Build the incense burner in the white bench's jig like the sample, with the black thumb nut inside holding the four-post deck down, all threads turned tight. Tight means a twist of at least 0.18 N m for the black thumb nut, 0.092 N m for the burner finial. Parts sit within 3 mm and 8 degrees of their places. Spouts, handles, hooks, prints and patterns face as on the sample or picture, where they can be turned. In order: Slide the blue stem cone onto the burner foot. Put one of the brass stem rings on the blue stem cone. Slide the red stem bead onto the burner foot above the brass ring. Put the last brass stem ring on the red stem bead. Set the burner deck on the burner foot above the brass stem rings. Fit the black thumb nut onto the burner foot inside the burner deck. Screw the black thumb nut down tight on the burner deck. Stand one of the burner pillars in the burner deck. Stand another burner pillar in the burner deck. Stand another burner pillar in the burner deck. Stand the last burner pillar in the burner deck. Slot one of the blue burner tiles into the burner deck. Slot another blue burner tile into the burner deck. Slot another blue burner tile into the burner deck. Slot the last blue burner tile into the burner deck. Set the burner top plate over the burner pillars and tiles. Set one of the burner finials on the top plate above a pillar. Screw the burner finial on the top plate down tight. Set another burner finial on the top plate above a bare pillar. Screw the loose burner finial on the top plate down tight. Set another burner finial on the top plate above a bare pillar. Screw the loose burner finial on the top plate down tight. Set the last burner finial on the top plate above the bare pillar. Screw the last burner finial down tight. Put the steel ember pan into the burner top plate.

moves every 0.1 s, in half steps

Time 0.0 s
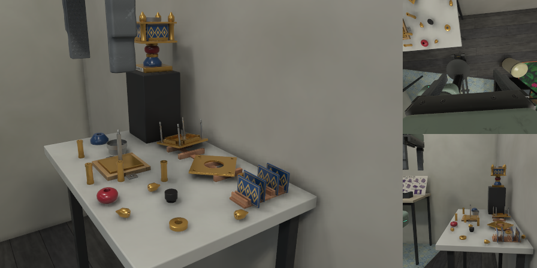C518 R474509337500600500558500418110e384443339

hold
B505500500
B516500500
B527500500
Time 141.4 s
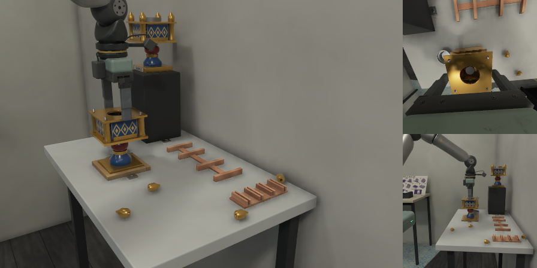C518 R450553447500600500556500417104e398454384

hold
hold
R500502500500500500510
hold
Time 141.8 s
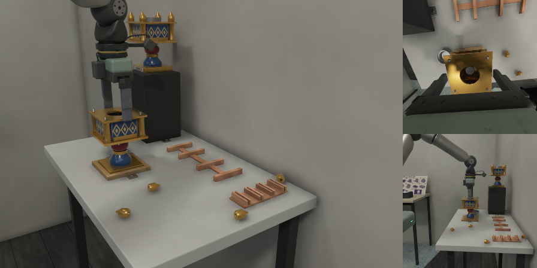C518 R450553447501600500556500417110e398454384

R500498500
R500490500
R500480500
R500474500
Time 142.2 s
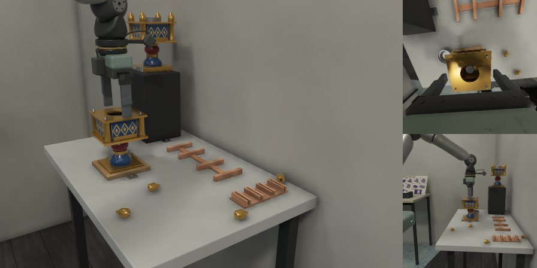C518 R450550447500600500556500417110e398454383

R500474500
R500484500
hold
hold
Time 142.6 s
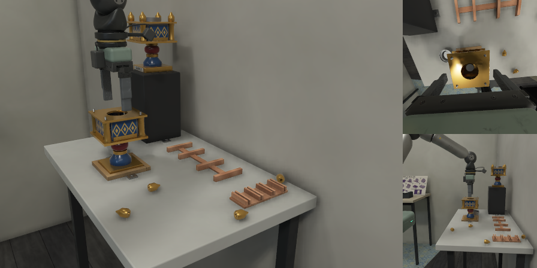C518 R450547447501600500556500417110e397453382

R509498486496500505460
R520496467493500512460
R529494443488500518460
R530494426482498524460
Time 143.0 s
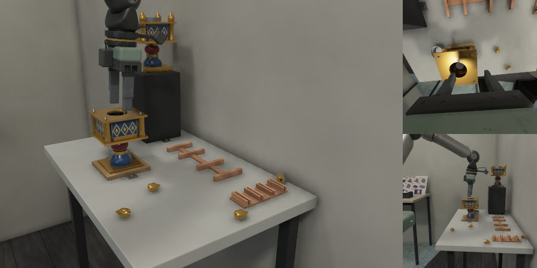C518 R454546438490599493556500417053e401454382

R529494415481500529462
R530496410480500530500
R533512413479500529500
R537534427480500528500
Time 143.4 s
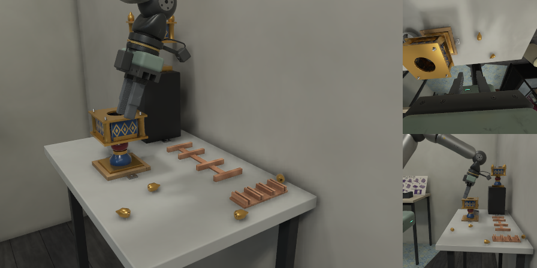C518 R461548419469593479556500417030e410457382

R539556452480500528500
R539570475479500529500
R537578496480498530500
R533580507481500529500
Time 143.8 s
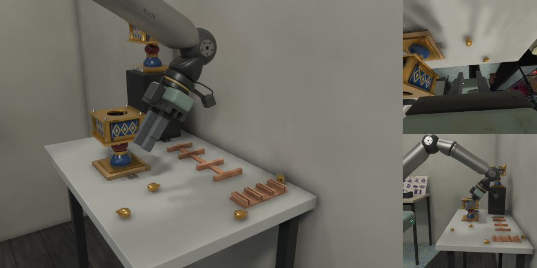C518 R470563415450579466557500418030e427473391

R525578513481500526500
R518572512482500524500
R509558508488500518500
R502540501493500512500
